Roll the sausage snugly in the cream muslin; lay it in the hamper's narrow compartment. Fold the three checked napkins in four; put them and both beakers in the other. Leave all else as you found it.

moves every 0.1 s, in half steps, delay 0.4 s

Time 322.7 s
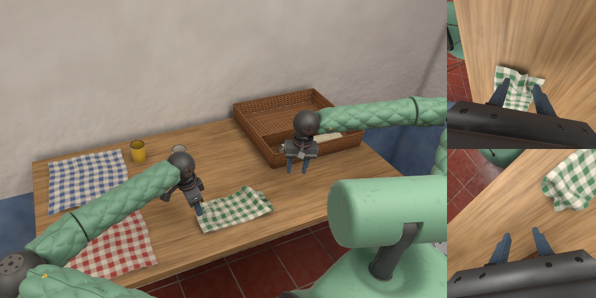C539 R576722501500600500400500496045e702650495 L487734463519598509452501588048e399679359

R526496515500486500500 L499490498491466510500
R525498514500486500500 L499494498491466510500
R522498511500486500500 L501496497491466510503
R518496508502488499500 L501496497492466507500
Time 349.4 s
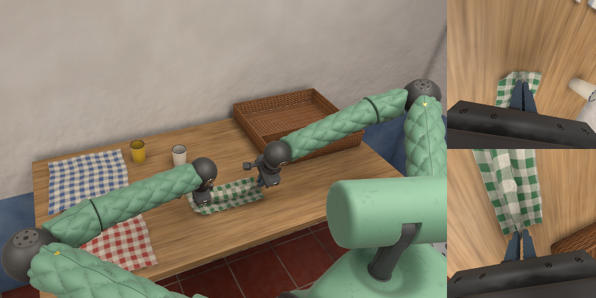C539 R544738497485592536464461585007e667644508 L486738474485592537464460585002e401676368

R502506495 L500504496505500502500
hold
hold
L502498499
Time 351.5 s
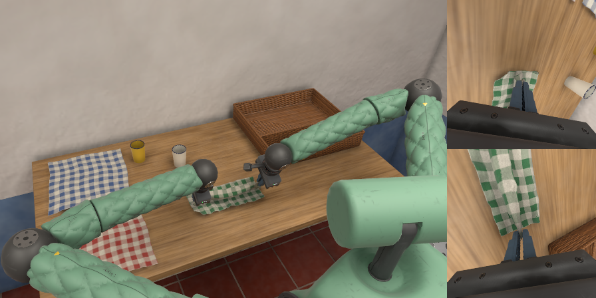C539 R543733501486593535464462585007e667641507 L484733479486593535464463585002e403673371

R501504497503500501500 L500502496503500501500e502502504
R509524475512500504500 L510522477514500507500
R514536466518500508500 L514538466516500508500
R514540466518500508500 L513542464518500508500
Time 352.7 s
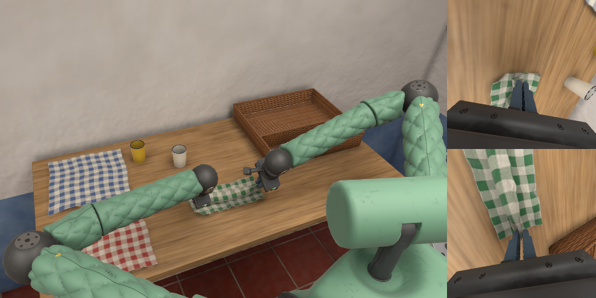C539 R544741500482588544465453581008e665644508 L484741477482588544466453581002e402678369

hold
hold
hold
R501496497500500500521 L499498498500498500522
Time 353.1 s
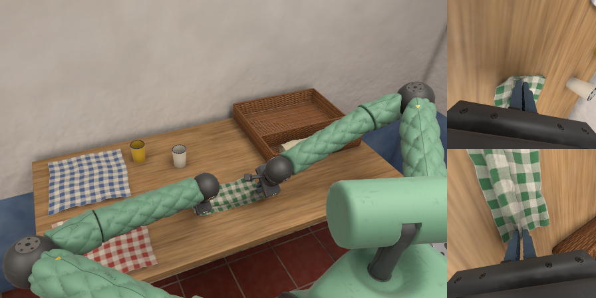C539 R544744499481587546466450580008e664646509 L485744476481587546466450580002e402680368

hold
L502496499500500500500
R499498498 L502496499
hold
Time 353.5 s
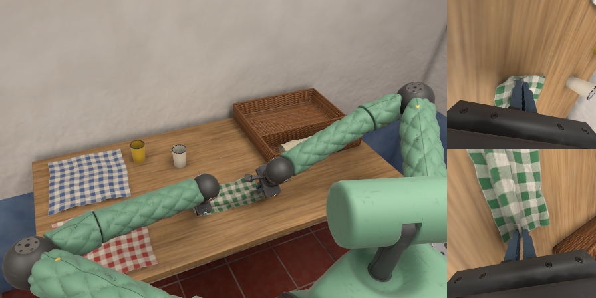C539 R544744499481587546466450580008e664646509 L485744476481587546466450580002e401680368

hold
hold
hold
R505496487 L505496485
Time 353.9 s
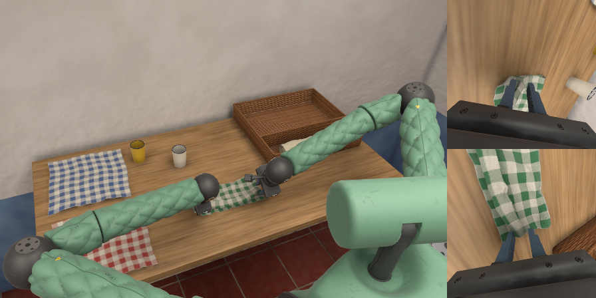C539 R544744499481587546466450580029e664647509 L485744476481587546466450580024e402680368

R510494472 L509496475e498498494
R515492462 L513492464
R518488460497500499503 L519486457497500499504
R523480460488502496500e506488493 L524480453490496496500
R523472462479506491504 L526472453479492491508
R524462469474506489500 L527462456474490489500
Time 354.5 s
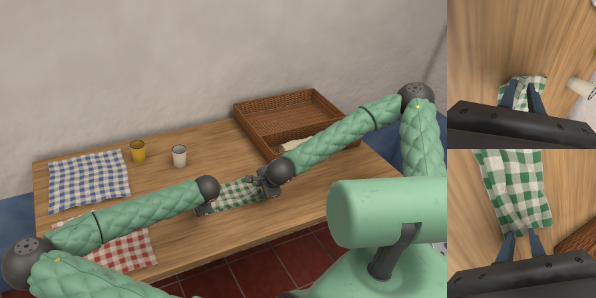C539 R545744495481587546466450580029e665646509 L486744473481587546466450580024e401679367

R524456473474506489500 L527456461473490487500
R518458482480504493500 L523458471481492491500
R513464488485502495500 L515466479486496493500e506478510
R508480493492502497500e503496497 L508480488492498497500e502488510
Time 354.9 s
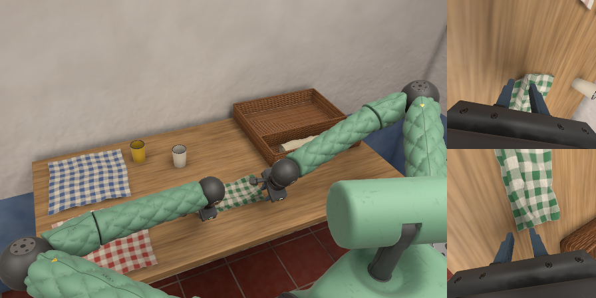C539 R550739487486592537466460585033e668642507 L491739463484592537461460583032e401675367

Re492496501
hold
hold
hold
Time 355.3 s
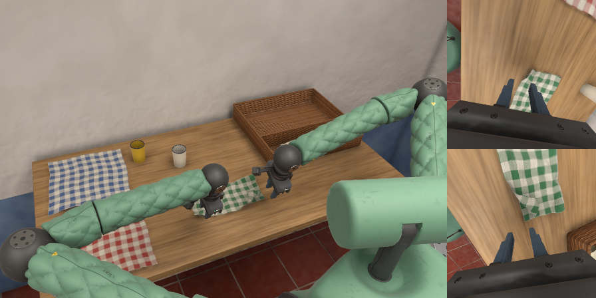C539 R553732484491596525467474591033e673640505 L495732458488596524455473585032e402671369

hold
hold
hold
hold
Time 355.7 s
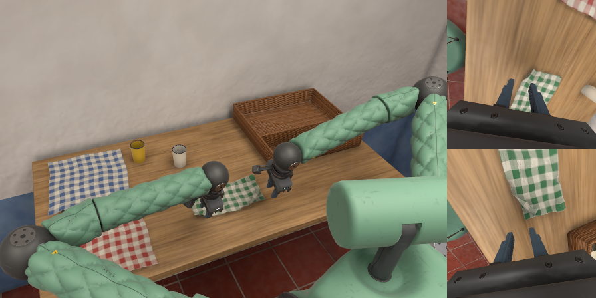C539 R553732484491597524467474591033e673639505 L495732458488597523455474585032e402671369

hold
R500492511496506500500 L510494498499494498500
R500488526493516499500 L518490497500486496503
R501484539490524497500 L527488498501478493500
R497482546488528496503 L532488500501474493500
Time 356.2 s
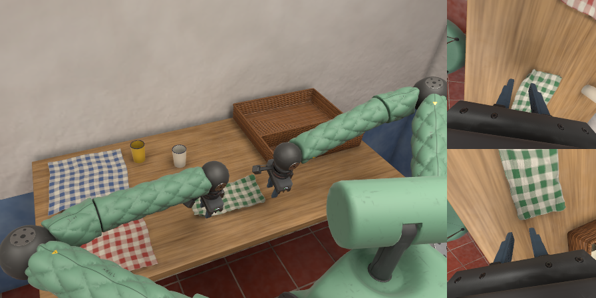C539 R553732484491597525467474591033e673639505 L495732458488597523455474585032e402671369

R496482547486532497500e493502503 L538490502501472493500
R495486545487532499500e493500503 L536490503503472492500
R493486542487530499500 L536492505503472490500
R494488537488530496500 L537492506501472491500
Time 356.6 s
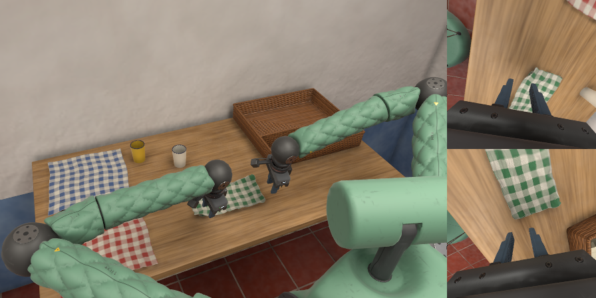C539 R553729491496598519479480596033e674640505 L499730458489597522444476579035e404671374

R493490535488532496500 L536494509501472493500
R492492533486532497500 L537494511503472492500e520508539
R491494530486532497500 L538496513503470490500e520508537
R490494523488532496500 L537496515503472490500e522510538
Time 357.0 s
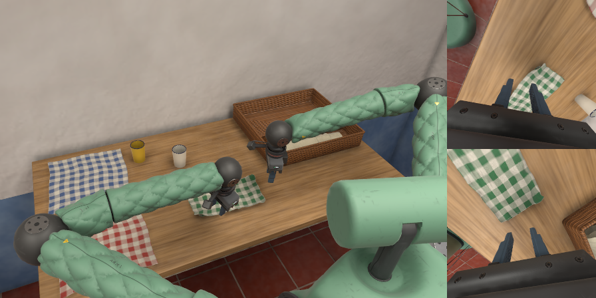C539 R552727501500600509502491600036e673640505 L507729459490597521427479565035e407672381

R490496517488532496500 L537498515501472493500e523510540
R489494515488532498500 L537496517501470493500
R491498515492532497500e477506507 L538500519501470493500
R488496513496532495500e475496508 L537498522501472493500
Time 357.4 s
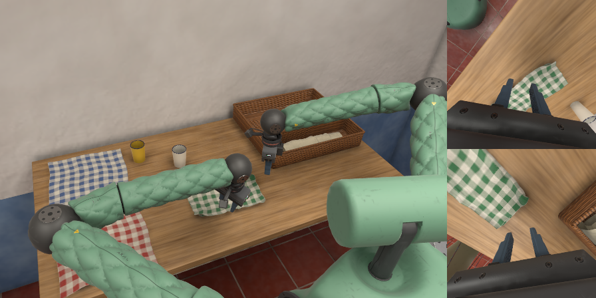C539 R550726508504600498525501597036e671640506 L515728462491598520414483548035e412672389

R487502510498532496500e469500508 L536502524501472493500
R486508508500534496500 L537506526501470493500
R483510507500534494500 L538508530501470493500
R483512507500534494500 L540510533502468495500
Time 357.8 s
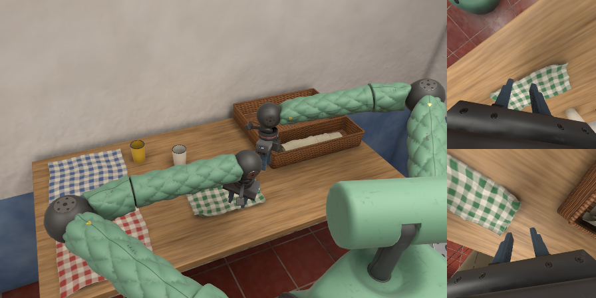C539 R548726512504599490548507588036e668640507 L523728466492598519405487528035e417673398

R482514503500532496500 L537512537502470495500
R480516499500532496500 L539514538501470493500
R480518498500532494500 L537516539501470493500
R479520496500532494500e456506509 L536518541502470495500
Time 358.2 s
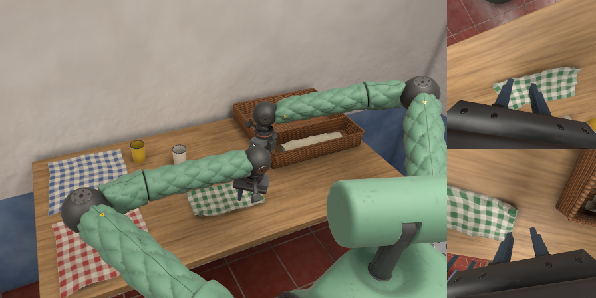C539 R545728515506599487569505573036e663640508 L531730473493598518400492505035e425676408

R480522493498530496500e460506508 L534516540502472495500
R482518492498526496503 L532514536502476495500
R487514490500520496500 L525512529502482495500
R490510491501516497500 L517508521501486497500
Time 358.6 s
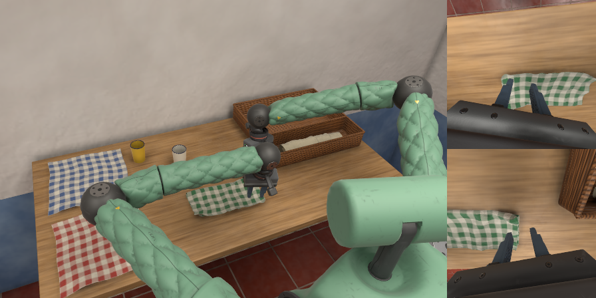C539 R541732515506599485584502554036e657640509 L540734482493598516402496482035e433681417

L508502510
R498498496500502500503 L503498501502498499500
hold
hold
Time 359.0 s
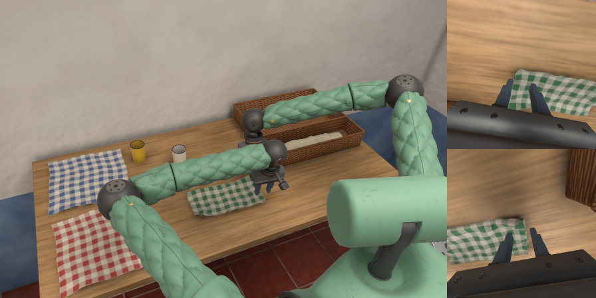C539 R538737514507598484593500538036e653640510 L546738490494599516406500466035e439684422

hold
hold
R499506498 L500506500
R501516497 L500516500e500510500
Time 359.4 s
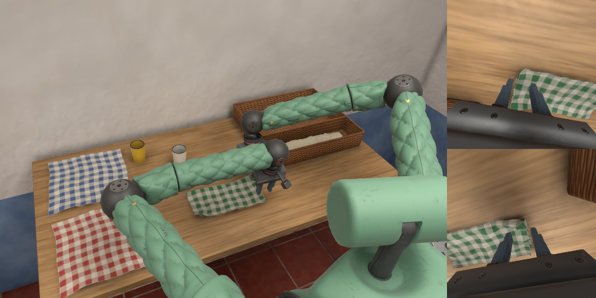C539 R537737514506598483593500536039e653640510 L547738490494598516406500465035e439685423

R501528497 L498526501
R501534497 L498530501
R501534497 L498532501
R501530497 L498528501
R501522497 L500520500
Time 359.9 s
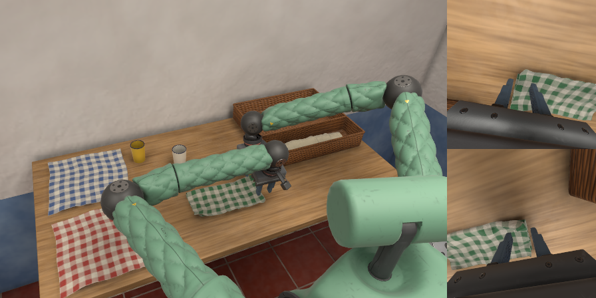C539 R538740514506598483593500536039e652642510 L547741491494598517406500465035e439686423

R501514497 L500514500
R501506497
hold
hold
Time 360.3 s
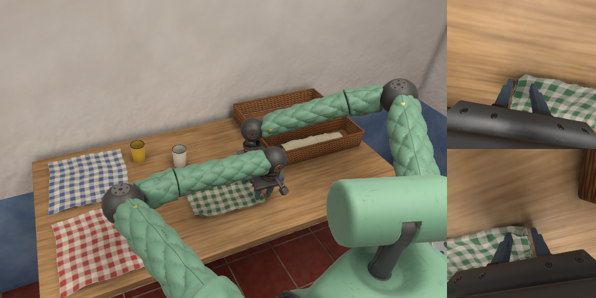C539 R538748514506598483593500536039e651646511 L546748492494598516406500465035e440690423

hold
hold
R497500497500500500493 L497500497500500500496
R494500496500500500487 L494500496500500500490
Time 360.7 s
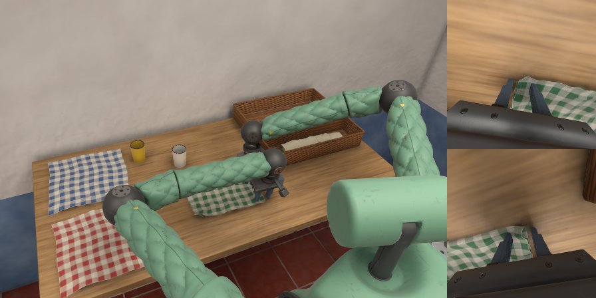C539 R538749514506598483593500536039e651646512 L546749492494598516406500465035e440690423

R493500494 L494500496
R493500494502500499482 L493500494500500500487
R493500494 L493500494
R493500494500500500493 L493500494500500500493
R493500494 L494500496
R493500494499500498496 L494500496500500500497
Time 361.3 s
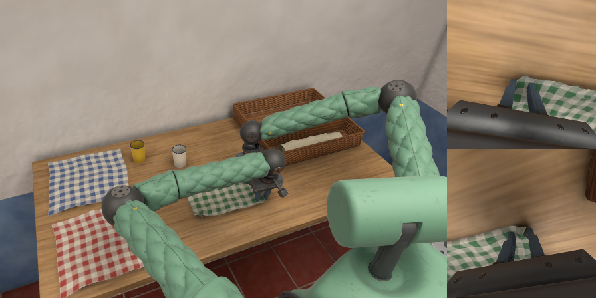C539 R537749514506598484593500536019e650646512 L545749491493598516406500465018e439690422

R493500494 L491500495
R494500496500500500495 L491500495502500499495
R494500496 L493500494
R494500496 L496500495500500500500
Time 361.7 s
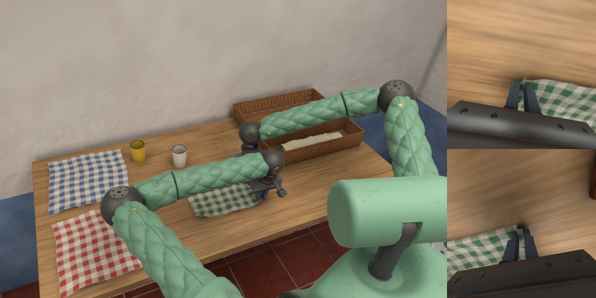C539 R535749513506598483593500536006e649646512 L544749491493598516406499465006e438690421

hold
R497500497 L498500496
hold
hold
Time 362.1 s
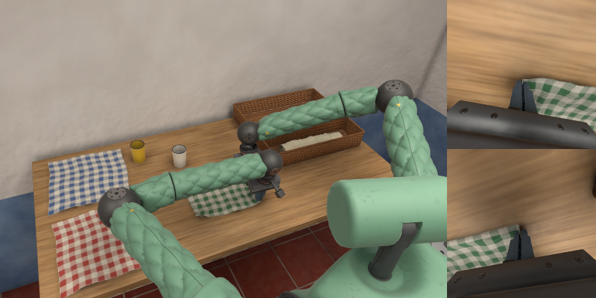C539 R534749512506598483593500536003e648646512 L543749491494598517407500464002e437690420

hold
R497490497 L497490497
R496478495e485494500 L494478496499500498500
R489462494501500497500 L491462493501500497500
R484452492503500497500 L485452489501500497500e481480484
R478450488504500494500 L478450488502500495500
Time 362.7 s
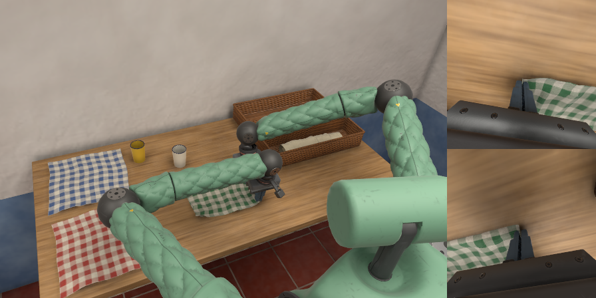C539 R534749512506598483593500536003e647646512 L543749491493598516407500464002e437690420

R473452487503500492500 L473454487503500492500
R468458485503500490500 L468460485503500490500
R465462484503500490500 L465462484503500490500
R471470486503500492500 L471470486503500492500
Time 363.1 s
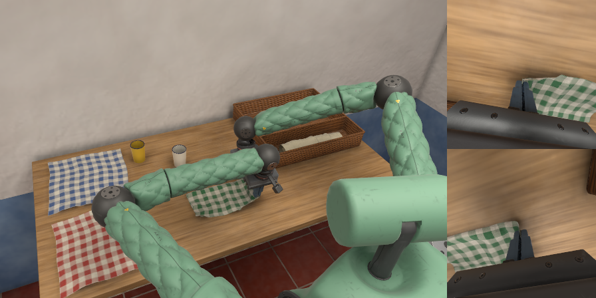C539 R531740511509598485593497536003e644640511 L539740489496598517407503464002e433685417

R478478489 L478478489
R488488492501500497500 L489490494
hold
L499498498
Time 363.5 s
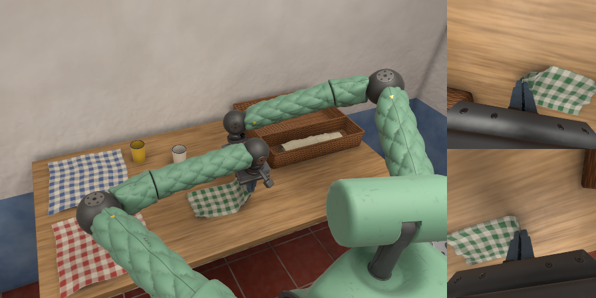C539 R524733508515598487593491536003e635635510 L533732487503598519407510465002e426684409

hold
hold
hold
L500496496502500499500
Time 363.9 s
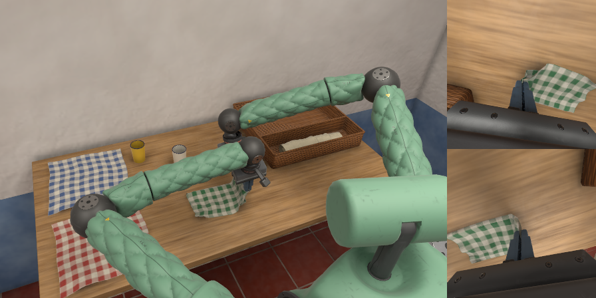C539 R522731508516598487593490536003e633634509 L531731486503598520407510465002e424684407

hold
R498496496 L498496496
hold
hold
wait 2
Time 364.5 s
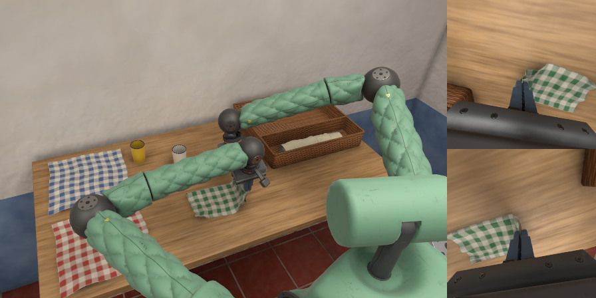C539 R522731508516598487593490536003e633634510 L531731486503598520407510465002e424684407

R491488493501500497500 L490488491501500497500
R478480488502500495500 L478480488501500493500
R463472478505498491500 L464474480503498490500
R453474476506498489500 L456474477504498488500e463508446
R452480477505500487500 L452480479505500487500e460510439
R453488476504500488500e417496487 L452488479505500487500
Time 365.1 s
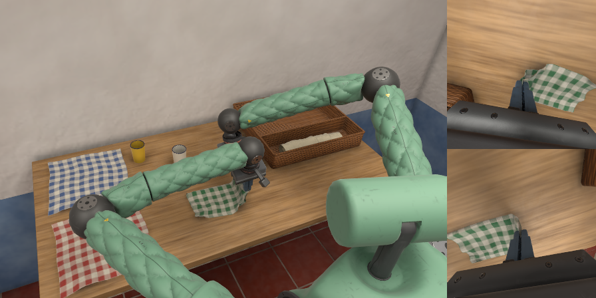C539 R521730507517598487593489536003e630633509 L529730485504598521407511464002e421684404

R454498478504498488500e414502486 L454500478504498488500
R452504479506498489500e411508484 L454504478505498487500
R454512478505500487500e411516484 L455512480505500487500
R455516480505500487500 L455516480505500487500
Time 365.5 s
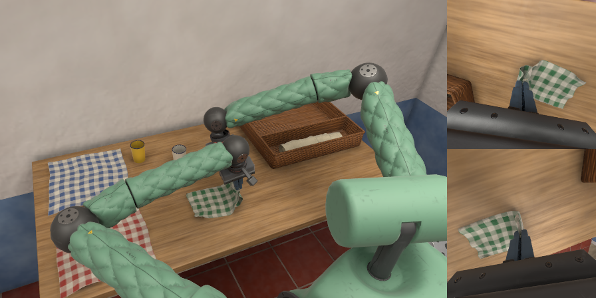C539 R511726503525596491591480536003e615629506 L520726481513596523409521464002e413685391

R457524481505498487500 L456524481505498487500
R459532480505498487500 L457532481505498487500
R463536483505500487500 L463536483505500485500
R468538485506500489500 L468538485505500487500
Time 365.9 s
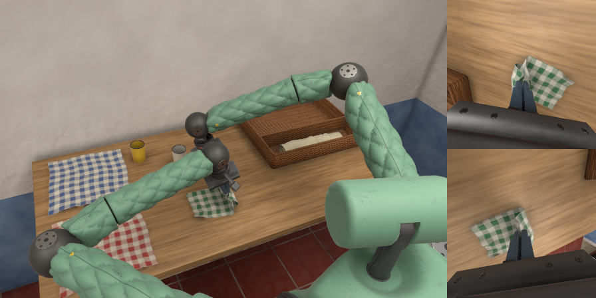C539 R501728498534594494588470536003e598629503 L510728477522594527412531465002e405691376

R475538486506500489500 L475538486504500490500
R481530491505500491500 L483532490503500492500
R489522494502500495500 L489522494502500495500
R496516495501500497500 L494514496502500495500
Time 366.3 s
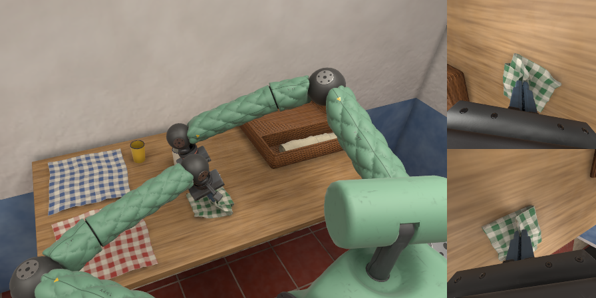C539 R491735495543590497585460535003e582635499 L500735473531590530416541465002e401699361

R499508498501500497500 L499506498
hold
hold
hold
